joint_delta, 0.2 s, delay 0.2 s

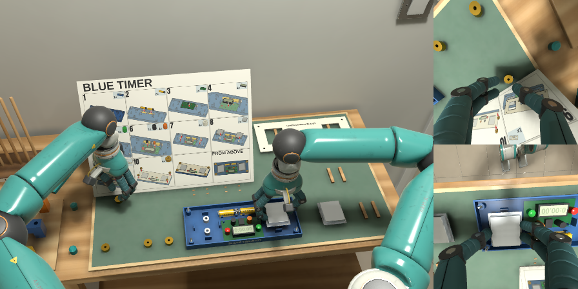R joints 122 82 -78 126 106 -87 -9, 421 -200 55, 0 1 -100, 19 98 1, 46, tips 0 -31 145, 12 31 147, -12 31 146. L joints 125 58 -83 79 -76 91 90, 593 157 62, -2 -1 -100, 76 65 -2, 20, tips 0 19 145, 12 -18 147, -12 -18 146. Torso joints 351. Base. Camera -124 135 985, 63 -21 -74, -31 -95 1

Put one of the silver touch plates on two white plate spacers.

R500501500501500501499485t500509498i500494499m500494499 L492502494498493488544501t500500500i500500500m500500500 B500500500
